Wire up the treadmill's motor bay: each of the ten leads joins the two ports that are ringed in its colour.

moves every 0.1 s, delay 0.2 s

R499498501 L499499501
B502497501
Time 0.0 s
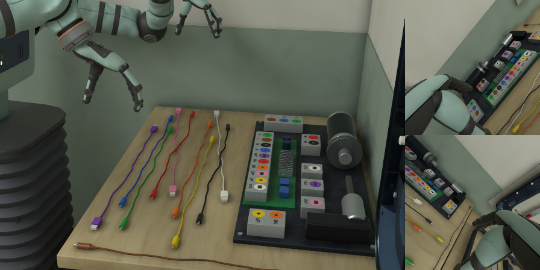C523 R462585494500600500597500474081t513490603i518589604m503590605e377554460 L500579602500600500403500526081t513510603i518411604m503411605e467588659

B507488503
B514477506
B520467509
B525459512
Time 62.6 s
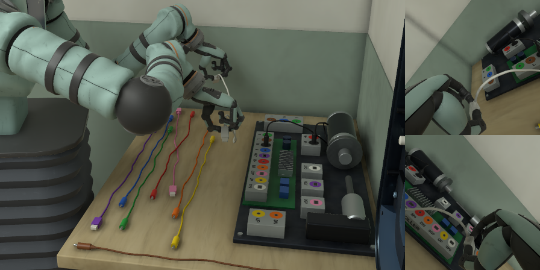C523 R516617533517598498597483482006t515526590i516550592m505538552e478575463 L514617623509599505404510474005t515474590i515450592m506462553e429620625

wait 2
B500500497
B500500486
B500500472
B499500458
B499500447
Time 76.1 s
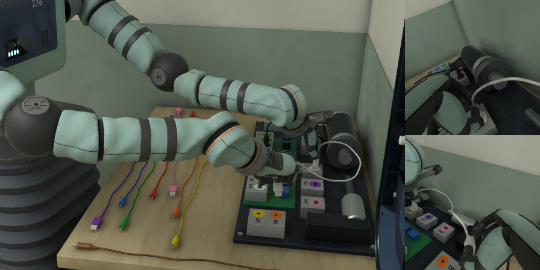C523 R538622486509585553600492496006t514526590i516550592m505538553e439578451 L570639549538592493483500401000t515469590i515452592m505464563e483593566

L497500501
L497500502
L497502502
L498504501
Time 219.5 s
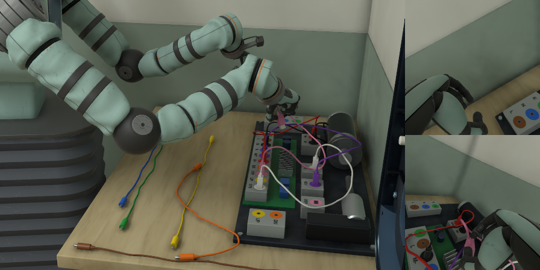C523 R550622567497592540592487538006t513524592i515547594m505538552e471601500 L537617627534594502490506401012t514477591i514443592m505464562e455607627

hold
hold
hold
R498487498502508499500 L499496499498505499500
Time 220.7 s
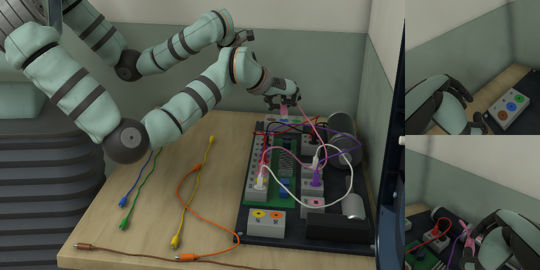C523 R552614562521586547598481492006t513524592i515547594m505538552e464608501 L540616622536591481461497408012t514477591i514443592m505464562e454609636

R501499483505518498500t503520488i505478482 L504498485495512498500e506492520
R501498482505518498500t503521487i506477481 L505498483495512498500e506492515
R502498480504518498500 L506498481495512498500e505493510
R502499479504518498500 L506498480495512498500
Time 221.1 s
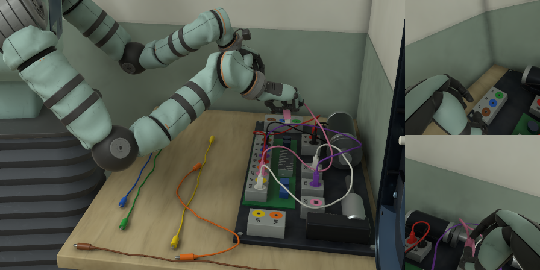C523 R553614554536582545591479465006t513524592i515547594m505538552e459613505 L542615615535588469445493417012t514477591i514443592m505464562e456606645

R502499479504518498500e496502500 L506499480495512497500
R502499479504518498500e499501499 L506499479495512497500
R503499478504518498500t503519489i505478483e500500500 L506500479495512497500
R503499478505518498500t503520488i505478482e501500500 L507500479495512497500
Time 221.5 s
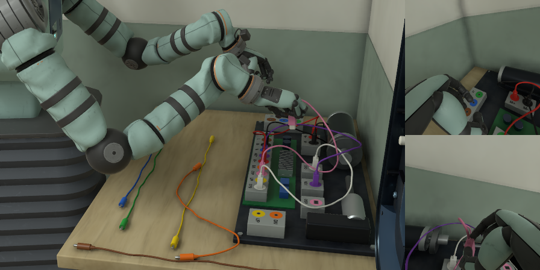C523 R555613545550578539577480440006t513524592i515547594m505538552e456615507 L545615605532585457430490429012t514477591i514443592m505464562e457604647

R503498478504518497500t503518489i505479484e501499502 L507500479495512498500
R503498478504518498500t502514492i504482488e503498501 L506500480495512498500
R503498478504518498500t501512494i503485490e504497502 L506500480495512497500
R502499479504518498500t501511494e504498504 L506501480496511497500
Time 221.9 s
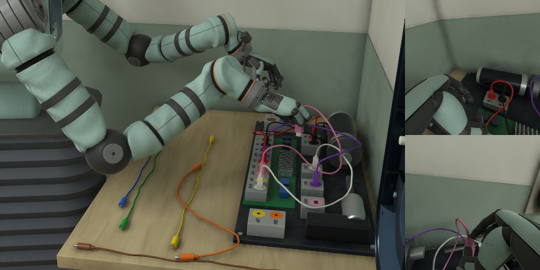C523 R557613535562573529558483420006t513524592i515547594m505538552e456615507 L549616596525580446418488444012t514477591i514443592m505464562e460602647

R502498480505518498500e506496503 L506501481496511497500
R503499480505518498500e508495503 L506502482495512497500
R503500481504518498500e509493502 L506502482495512498500
R503503482504518498500e508495506 L505502484495512498500
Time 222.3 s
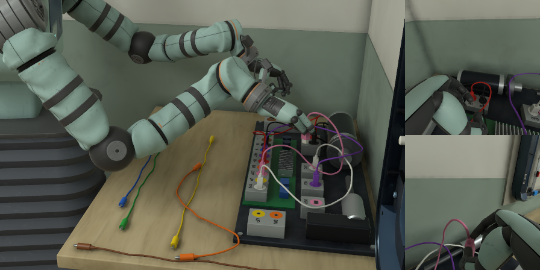C523 R559613525570570516533488406006t513524592i515547594m505538552e459614508 L552617587518575437409488460012t514477591i514443592m505464562e462599646

R503506483504518498500e506496512 L504502486495512497500
R502513485504518498500e505497514 L504502488495512497500
R501516487504518498500 L503502489496512498500
R501520487504518498500 L503502491496512498500
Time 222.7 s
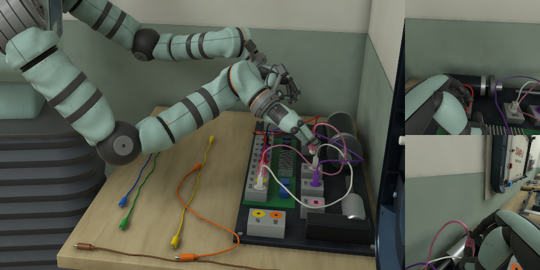C523 R561617517574567501507494400006t513524592i515547594m505538552e461612512 L554619580508570429403489478012t514477591i514443592m505464562e464597644

R501524489504516498500 L502502493495512497500
R501533490503510499500 L501503495495511497500
R501539490501504499500 L501502497496511498500
R500526493 L500501499498507499500
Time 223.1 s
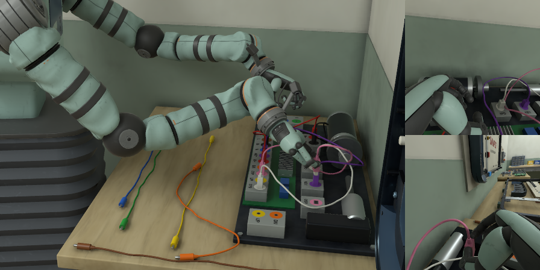C523 R562629511575565488484500401006t513524592i515547594m505538552e463611517 L555620576498565424400492496012t514477591i514443592m505464562e467594642

Rt502514493i504483488 L499499500499502499500
R498499500t502513493i504484489
Rt502511494i503485490
hold
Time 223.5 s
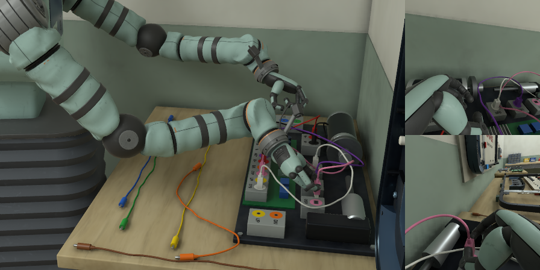C523 R563636509575565487484500401006t513524592i515547594m505538552e463611516 L556621576494563423400493502012t514477591i514443592m505464562e467594641

R499498500
R499498500
R499498501
R499498501 L498498500
hold
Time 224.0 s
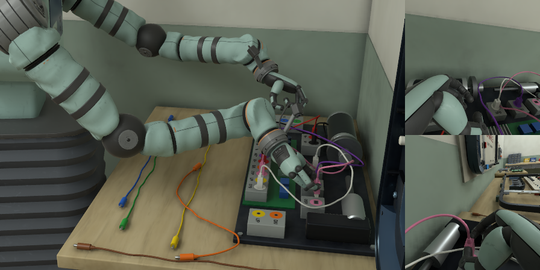C523 R563636509575565488484500401006t514524592i516547594m505538552e463611516 L556621576494564423400493502012t514477591i514443592m505464562e467594641

hold
R499498500500505501500
R499498500499509501500
R499498500499510501500e511487519
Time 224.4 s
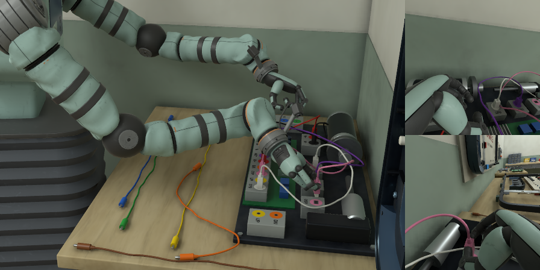C523 R563636509574565485481500402006t514524592i516547594m505538552e464610518 L556621576494564423400493502012t514477591i514443592m505464562e467594641

R499498500499509502500e510487524
R499498501
hold
R498498500
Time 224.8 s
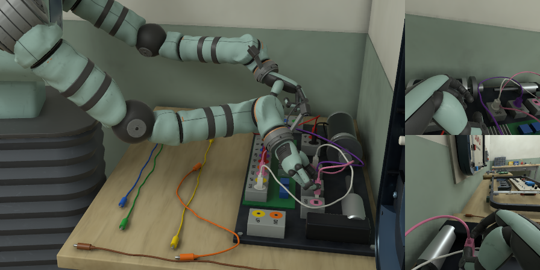C523 R563636509571567476470498405006t514524592i516547594m505538552e467606525 L556621576494563423400493502012t514477591i514443592m505464562e467593641

hold
hold
hold
R499502500500501499500e503496507
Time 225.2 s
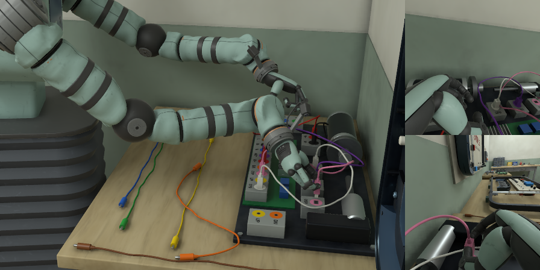C523 R563636509571567476470498405006t514524592i516547594m505538552e467606525 L556621576494564423400493502012t514477591i514443592m505464562e467594641

R500505500499502499500e503494512
R499505501e503495509
R498504501e502497505
R498503500e502497503
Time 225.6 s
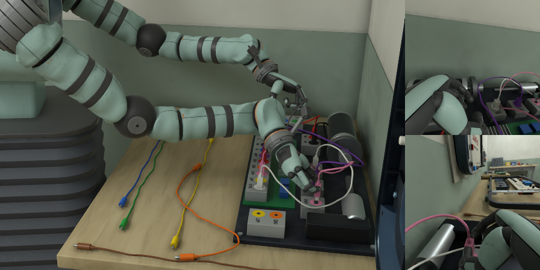C523 R563639509571566474468497405006t514524592i516547594m505538552e467605528 L556621576494564423400493502012t514477591i514443592m505464562e467594641

R499502499e502497502
R499501499e502498502
R499501500e502498501
R499501500t502513493i503484489e502497500
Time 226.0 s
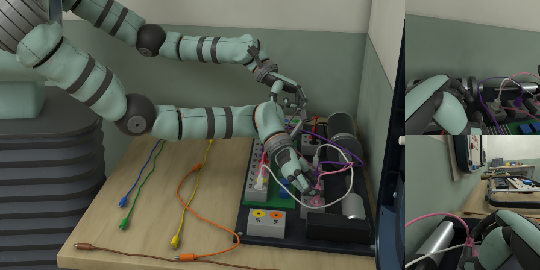C523 R563640509571566474468497405006t514524592i516547594m505538552e467605530 L555621576494564423400493502012t514477591i514443592m505464562e467594641

Rt501515493i503482488
Rt502516491i504481486
Rt502518490i505479484
Rt502520488i505478482
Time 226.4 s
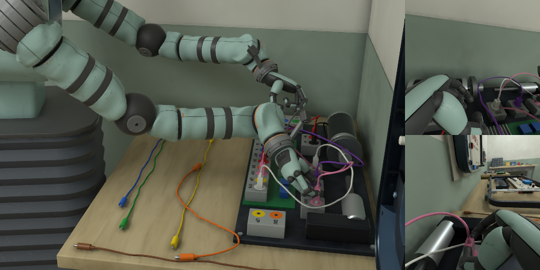C523 R563640509571566474468497405006t514524592i515547594m505538552e467605530 L555621576494564423400493502012t514477591i514443592m505464562e467593641

Rt502521488i505477482
hold
hold
hold
